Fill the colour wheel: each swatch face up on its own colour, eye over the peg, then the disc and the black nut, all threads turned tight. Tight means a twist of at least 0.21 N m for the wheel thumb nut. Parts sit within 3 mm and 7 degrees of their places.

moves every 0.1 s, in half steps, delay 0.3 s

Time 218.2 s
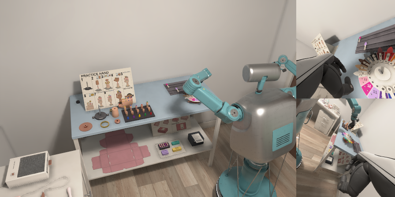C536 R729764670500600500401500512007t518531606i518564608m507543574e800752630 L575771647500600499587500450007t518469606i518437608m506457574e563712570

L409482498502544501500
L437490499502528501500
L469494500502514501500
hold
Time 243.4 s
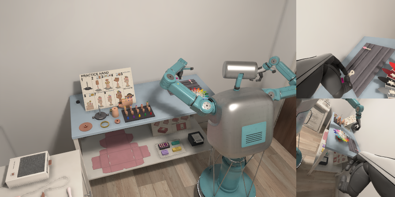C536 R712764670500600500404500529007t518531606i518564608m507543574e775752619 L561765686500600500514500401000t517466607i519447608m507456569e528716598

L568532402497438501500e536466523
L563534407497432501500e545480548
L557536415497428501500e562476559
L547536430497426501500e574476562
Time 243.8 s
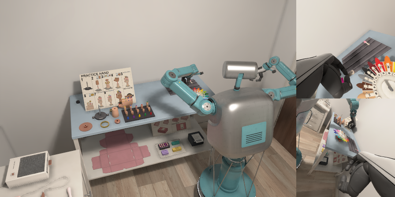C536 R712764670500600500404500529007t518531606i518564608m507543574e775752619 L573770668499600501547501412000t517466607i519447608m507456569e530710595

L539538446497428501500e572486561
L524550467497444501500e554508557
L510558485498462499500e535520545
L503550495498482499500
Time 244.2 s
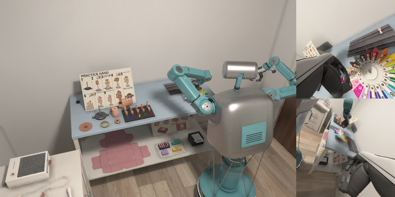C536 R712764670500600500404500529007t518531606i518564608m507543574e775752619 L584777651499600500585501447000t517466607i519447608m507456569e542705606

L503532499
L503516499498500499500
hold
hold
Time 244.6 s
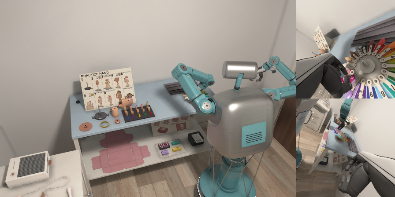C536 R712764670500600500404500529007t518531606i518564608m507543574e775752619 L586788648499600499595500468000t517466607i519447608m507456569e550708615

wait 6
L502502501
L502504501
L502504501502498501500
L502504501
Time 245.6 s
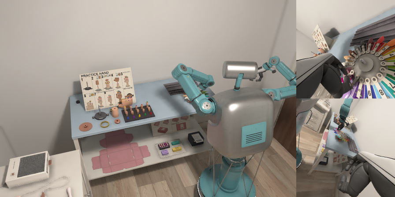C536 R712764670500600500404500529007t518531606i518564608m507543574e775752619 L586789648500600498595500468000t517466607i519447608m507456569e551709616

L499506502500500500500
L497510501
L498510499
L498508499
